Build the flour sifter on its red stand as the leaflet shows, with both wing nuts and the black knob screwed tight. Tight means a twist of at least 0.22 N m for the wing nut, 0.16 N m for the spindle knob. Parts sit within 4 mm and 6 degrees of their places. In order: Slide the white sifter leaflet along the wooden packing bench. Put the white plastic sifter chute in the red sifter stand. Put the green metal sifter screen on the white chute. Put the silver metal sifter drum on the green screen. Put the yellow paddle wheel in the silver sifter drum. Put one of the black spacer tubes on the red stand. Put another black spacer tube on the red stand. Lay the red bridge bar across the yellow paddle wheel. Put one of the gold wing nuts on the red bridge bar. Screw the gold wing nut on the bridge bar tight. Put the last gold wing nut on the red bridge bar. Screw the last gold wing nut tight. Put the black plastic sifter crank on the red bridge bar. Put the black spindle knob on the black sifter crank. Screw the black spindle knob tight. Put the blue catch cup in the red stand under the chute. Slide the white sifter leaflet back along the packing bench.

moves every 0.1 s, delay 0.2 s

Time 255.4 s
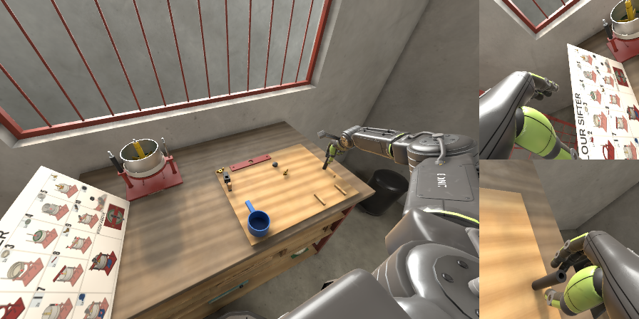C543 R608640405500600500534500594030t515524625i524569625m507569626r490540566l479540559e600560313 L383558270500600500558501418096t515512623i521394624m504394625r487393622l472396602e369554194 E475542

Rt500505500i499494500m500494500
Rt500504500i500494500m500494500
Rt500505500i500494500m500494500
Rt500500499i500499500m500494500
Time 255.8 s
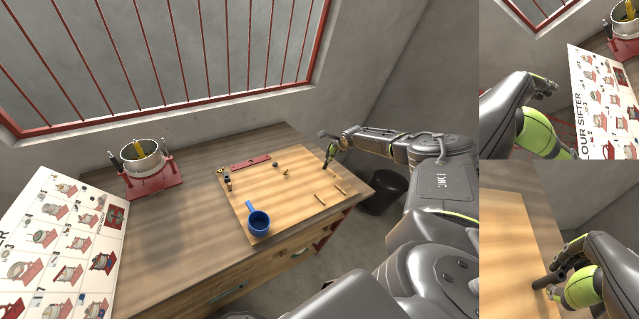C543 R608640405500600500534500594013t515532625i524561626m507560626r490540566l479540559e600560313 L383558270500600500558501418096t515512623i521394624m504394625r487393622l472396602e369554194 E475542

Rt500503499i499498499m500498499
Rt501508498i499496499m499498498r500500499l500500499
Rt501509498i499496499r500500497l500500497
hold
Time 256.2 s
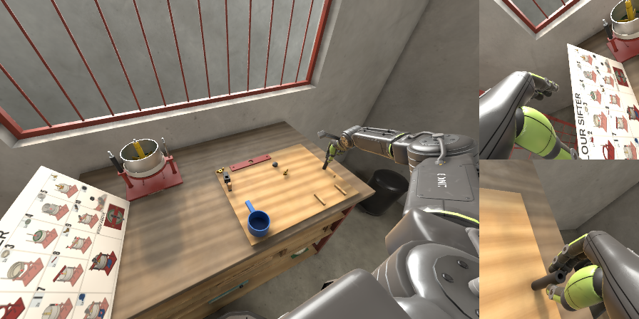C543 R608640405500600500534500594011t515532624i524559626m507557625r490540566l479540559e600560313 L383558270500600500558501418096t515512623i521394624m504394625r487393622l472396602e369554194 E475542

Ri499495498m500498499r500500497
Rr500500497l501501498
Rl501501498
Rr500501497l500501498
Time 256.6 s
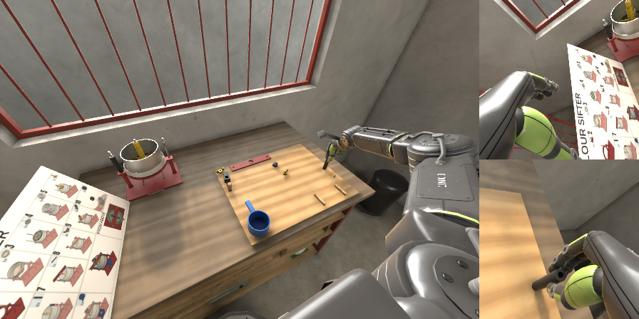C543 R608640405500600500534500594010t515534624i524560626m506557625r490540562l479540556e600560313 L383558270500600500558501418096t515512623i521394624m504394625r487393622l472396602e369554194 E475542

R500496499i499494498l500500498
R500487499t501507498r500501498l500500498
R498475499r500501498
R492467499500499500500t501508498l500501499
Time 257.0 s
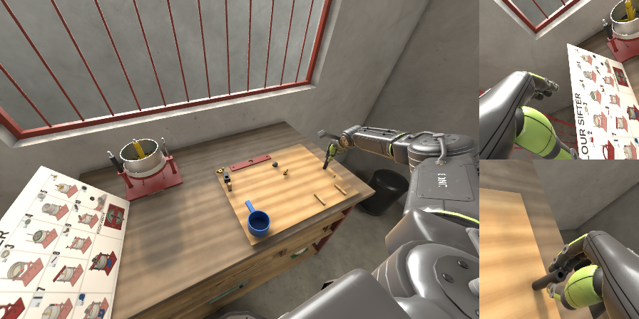C543 R608638405500600500534500594010t515534624i524559626m506557625r490541559l479541553e600559312 L383558270500600500558501418096t515512623i521394624m504394625r487393622l472396602e369554194 E475542

R483464500500498500500l500501499
R471469502500497500500r499501499
R462475503500496500500i499494498e495490504
R458480504500495500500t502509497m500497499r500501499l500500499e492490508
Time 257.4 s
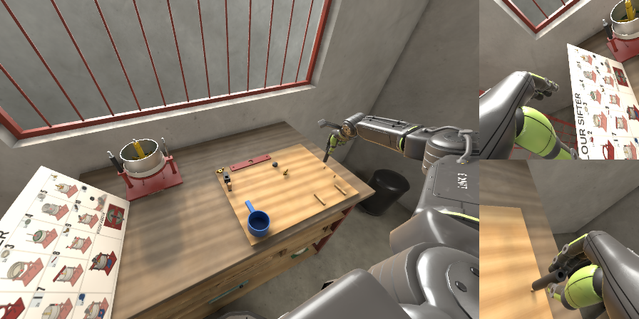C543 R601625406500600500532500595009t514534624i524559626m506557625r490542557l478542552e603555310 L383558270500600500558501418096t515512623i521394624m504394625r487393622l472396602e368554195 E475542

R458480504500495500500
R459481503500495500500m500498499
R459480503501495501500
R459480503500495501500
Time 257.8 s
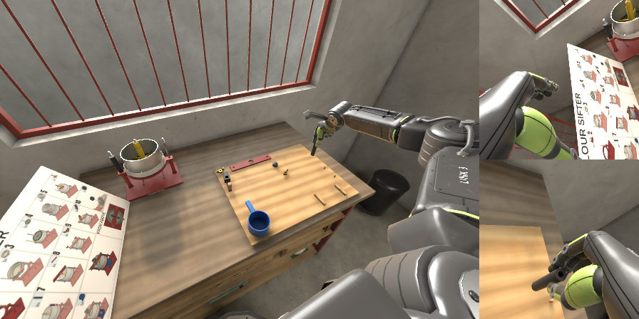C543 R584617408500600500525500597009t514534624i524560626m506556625r490543557l478542551e600551313 L383558270500600500558500418096t515512623i521394624m504394625r487393622l472396602e369554194 E475542

R459481503500495501500
R458481503500495501500
R459481503500496500500t501507498i498492498r500500499e482489512
R458480504500496500500
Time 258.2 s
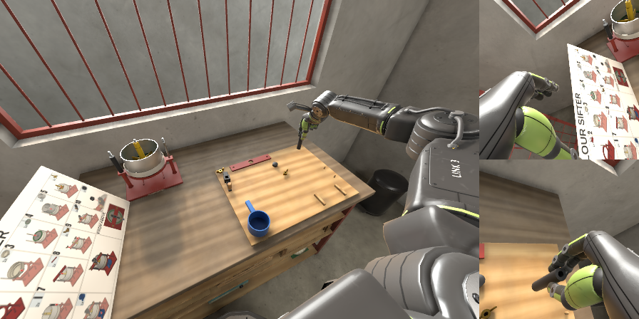C543 R566609410498600501518500598009t514535624i524560626m506556625r490543556l478542551e595549317 L383558270500600500558501418096t515512623i521394624m504394625r487393622l472396602e369554194 E475542

R459480504501495500500
R460481503501495501500
R460481503500495501500
R459481503500495500500
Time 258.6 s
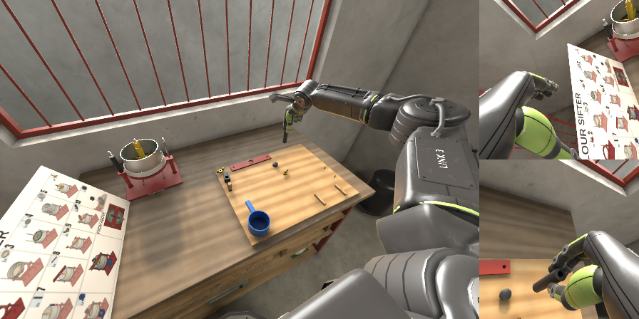C543 R550602412498600501512499599009t514534624i524559626m506556625r490543556l478542551e588545321 L383558270500600500558501418096t515512623i521394624m504394625r487393622l472396602e369554194 E475542

R459481503500495500500
R459481503500495501500e471489511
R459481504501496501500t503508498m500499500
R460481504501496500500
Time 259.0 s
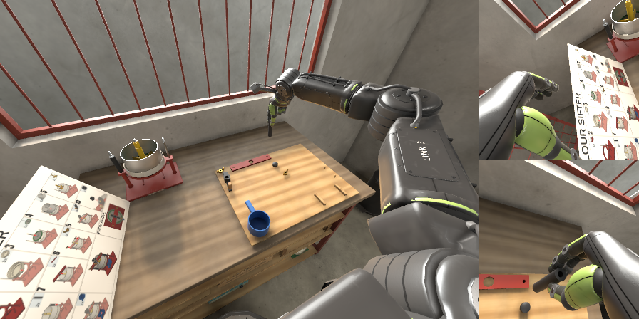C543 R530594415497600500503500600009t514534624i524559626m506556625r490543556l478542551e575541327 L383558270500600500558501418096t515512623i521394624m504394625r487393622l472396602e369554194 E475542

R460481503500495500500
R460481503500495500500
R461482504501495501500
R468485502501496501500
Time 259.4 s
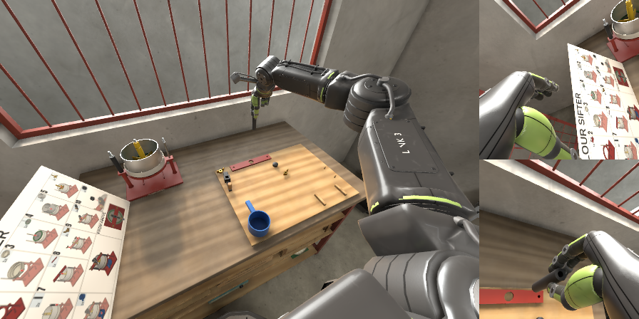C543 R515587417497600501497499600009t515534624i524559626m506556625r490543556l478542551e565539330 L383558270500600500558501418096t515512623i521394624m504394625r487393622l472396602e369554194 E475542

R478489501
R489493500500499500500
hold
hold
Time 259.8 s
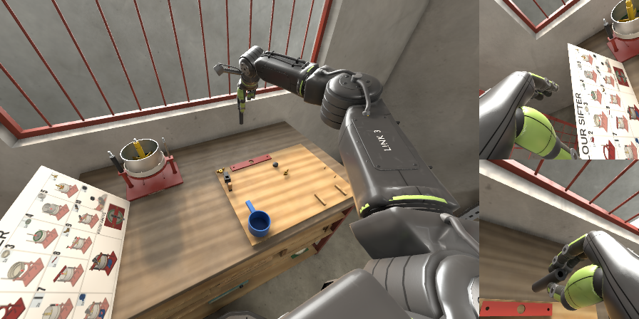C543 R502581418497600501493499600009t515534624i524559626m506556625r490543556l478542551e553538332 L383558270500600500558501418096t515512623i521394624m504394625r487393622l472396602e370554194 E475542

hold
hold
hold
R503499500
hold
